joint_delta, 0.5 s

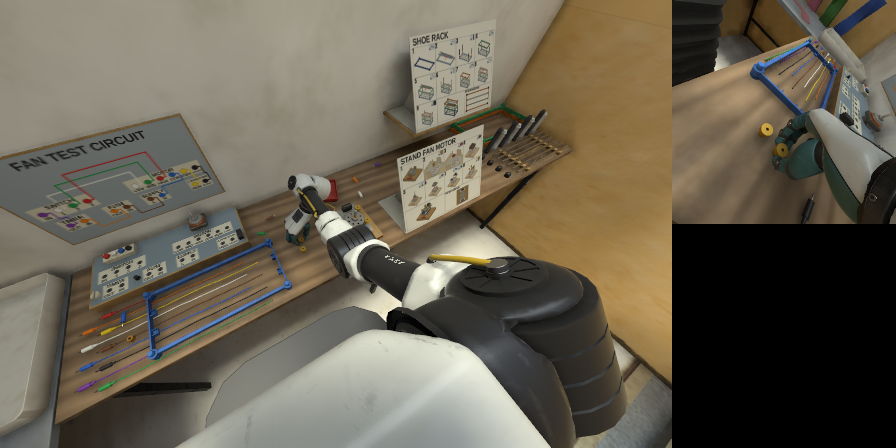R joints 39 0 46 36 -92 -101, 504 -135 825, 0 0 -100, -17 98 0, 15, tips 15 32 125, 24 63 126, 6 62 125, -10 41 60, -22 40 54. Torso joints 459. Base. Head -29 55. Camera 54 -37 1553, 50 -28 -82, -49 -87 0

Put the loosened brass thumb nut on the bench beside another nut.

R500500500500500500514t500492500i499507500m500507500r500500502l501498502 B500500500
